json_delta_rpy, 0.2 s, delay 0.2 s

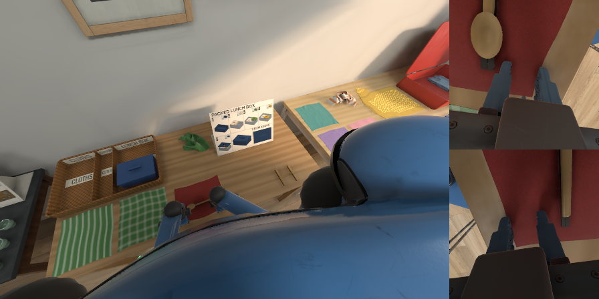R 264 -55 779, 0 0 -100, 100 1 0, 32. L 268 135 779, 0 0 -100, -100 -1 0, 32. Base. Camera 94 -24 1661, 49 -18 -85, -35 -94 0

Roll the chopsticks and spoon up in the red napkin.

{"right": {"position": {"x": -0.9, "y": 0.3, "z": -2.0}}, "left": {"position": {"x": 0.1, "y": 0.0, "z": -2.0}}}
